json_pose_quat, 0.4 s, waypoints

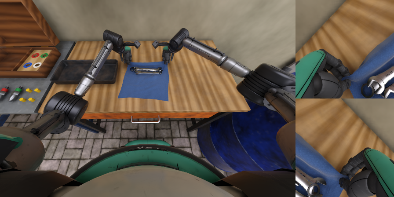R 638 -114 830, -8 -2 -100, 99 12 -9, 0, tips 14 44 122, 20 56 125, 4 55 124, -12 52 122, -28 53 109. L 636 125 829, -10 1 -100, -99 12 10, 0, tips 16 -44 123, 22 -56 125, 4 -54 124, -12 -51 122, -27 -53 109. Base. Head 0 54. Camera 121 0 1284, 48 0 -88, 0 -100 0
{"right": {"position": [0.638, -0.114, 0.830], "rotation": [0.027, -0.664, -0.747, 0.034], "gripper": 0.000, "thumb": [0.014, 0.044, 0.122], "index": [0.020, 0.056, 0.125], "middle": [0.004, 0.055, 0.124], "ring": [-0.012, 0.052, 0.122], "little": [-0.028, 0.053, 0.109]}, "left": {"position": [0.636, 0.125, 0.829], "rotation": [0.032, 0.660, -0.749, -0.038], "gripper": 0.000, "thumb": [0.016, -0.044, 0.123], "index": [0.022, -0.056, 0.125], "middle": [0.004, -0.054, 0.124], "ring": [-0.012, -0.051, 0.122], "little": [-0.027, -0.053, 0.109]}, "base": [0.000, 0.000, 0.000], "head": [-0.001, 0.951]}

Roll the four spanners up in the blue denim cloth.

{"right": {"position": [0.630, -0.114, 0.845], "rotation": [0.020, -0.664, -0.747, 0.030], "thumb": [0.019, 0.069, 0.109], "index": [0.020, 0.040, 0.117], "middle": [0.005, 0.048, 0.121], "little": [-0.027, 0.053, 0.109]}, "left": {"position": [0.628, 0.125, 0.844], "rotation": [0.027, 0.663, -0.748, -0.033], "thumb": [0.019, -0.071, 0.108], "index": [0.020, -0.039, 0.118], "middle": [0.004, -0.048, 0.121]}}
